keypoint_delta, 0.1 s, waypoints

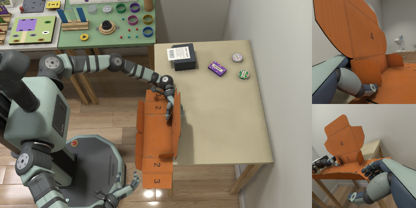R -196 1301 345, 3 31 95, 100 -1 -3, 55, tips 13 6 105, 17 73 106, 3 73 105, -10 74 102. L 3 1331 620, -23 47 -85, -72 52 47, 34, tips 14 -16 105, 18 -63 106, 4 -62 105, -10 -57 102. Base. Camera 2155, -5 88 47, 100 5 0

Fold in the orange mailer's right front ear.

R501501500503500501494500501t500500500i500500500m500500500r500500500 L499509497499495499493501503t499500500i500502499m500500500r500500500 B500500500
